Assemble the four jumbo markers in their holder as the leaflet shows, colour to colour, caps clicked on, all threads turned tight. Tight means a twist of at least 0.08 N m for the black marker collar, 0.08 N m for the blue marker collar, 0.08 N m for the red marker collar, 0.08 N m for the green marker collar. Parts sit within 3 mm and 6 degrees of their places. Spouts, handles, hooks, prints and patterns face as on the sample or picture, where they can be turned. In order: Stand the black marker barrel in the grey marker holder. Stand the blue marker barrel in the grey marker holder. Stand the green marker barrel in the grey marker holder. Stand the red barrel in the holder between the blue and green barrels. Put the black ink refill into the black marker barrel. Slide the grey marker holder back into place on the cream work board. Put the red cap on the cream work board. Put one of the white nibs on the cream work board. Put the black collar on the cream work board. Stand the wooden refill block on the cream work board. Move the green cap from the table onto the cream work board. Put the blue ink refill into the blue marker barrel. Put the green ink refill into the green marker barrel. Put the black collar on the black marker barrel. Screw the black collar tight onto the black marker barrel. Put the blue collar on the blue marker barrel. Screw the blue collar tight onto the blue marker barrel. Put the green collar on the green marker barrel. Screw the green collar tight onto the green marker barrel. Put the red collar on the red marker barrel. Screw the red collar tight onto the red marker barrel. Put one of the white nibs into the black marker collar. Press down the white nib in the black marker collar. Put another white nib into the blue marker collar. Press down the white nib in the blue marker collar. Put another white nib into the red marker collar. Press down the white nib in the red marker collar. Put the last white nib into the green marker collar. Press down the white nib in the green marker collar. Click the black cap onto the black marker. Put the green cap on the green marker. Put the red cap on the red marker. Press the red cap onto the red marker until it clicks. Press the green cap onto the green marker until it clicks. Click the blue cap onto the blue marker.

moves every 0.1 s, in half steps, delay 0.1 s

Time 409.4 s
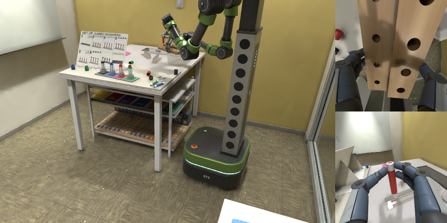C527 R493608833416500555555499584012t500485645i512514647m488515646e611623759 L513623776498600500575502566105t500562646i512441647m488441647e539610700

B504497502
B504497503
B505497503
B505496503
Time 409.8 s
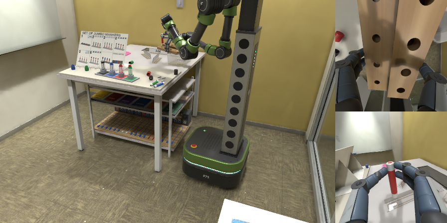C527 R491609835416500554554500584012t500485645i512514647m488515646e609623761 L511624778498600500574502567105t500562646i512441647m488441647e538610701

B506495503
B506495504
B507495505
B508495505
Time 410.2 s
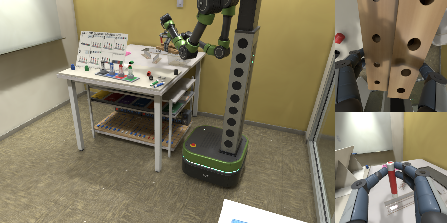C527 R488609836415500553553500585012t500485645i512514647m488515646e607623763 L509624779498600500574502568105t500562646i512441647m488441647e536610703

B508494505
B508494505
B508494505
B509494505
